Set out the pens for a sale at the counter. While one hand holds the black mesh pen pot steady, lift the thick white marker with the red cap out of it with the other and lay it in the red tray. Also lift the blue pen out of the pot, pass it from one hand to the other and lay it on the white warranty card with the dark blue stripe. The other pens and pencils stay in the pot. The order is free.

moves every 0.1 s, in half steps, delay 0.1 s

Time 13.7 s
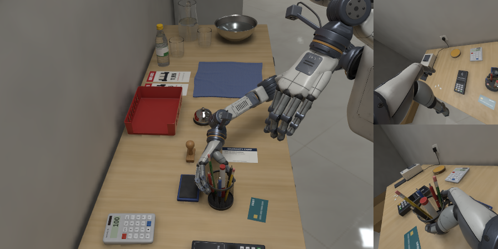C539 R515706430539552424411501455073t515505625i520593626m504594625r487590621l473590609e570683521 L546614391500600500579500562096t515512623i521394624m504394625r487393622l472396602e622601394

Rt500496500i500504500m500504500r500504500l500504498
Rt501491500i500511499m500510500r500511499l500510496
Rt500485498i500511499m500511500r500515500l500512495
hold
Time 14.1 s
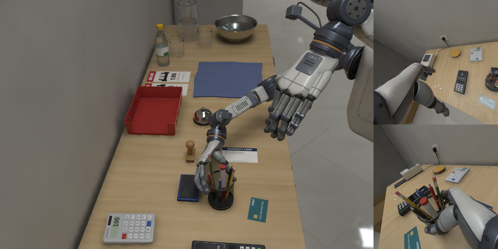C539 R515706430539551424411501455089t515497625i521601625m504601626r487597622l473597606e570682521 L546614391500600500579500562096t515512623i521394624m504394625r487393622l472396602e622601394

Rl499506497
hold
hold
R496494509
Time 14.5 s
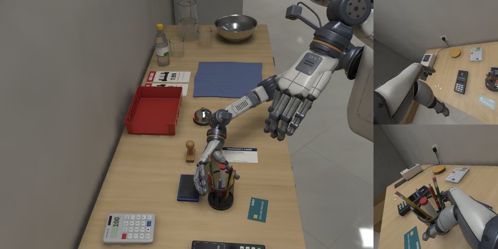C539 R515706430539552424411501455096t515488623i520604625m504606625r487607622l472604602e570682521 L546614391500600500579500562096t515512623i521394624m504394625r487393622l472396602e622601394

R487484527e495486515
R477474548e492478522
R468468562e493476524
R468464564e492476522
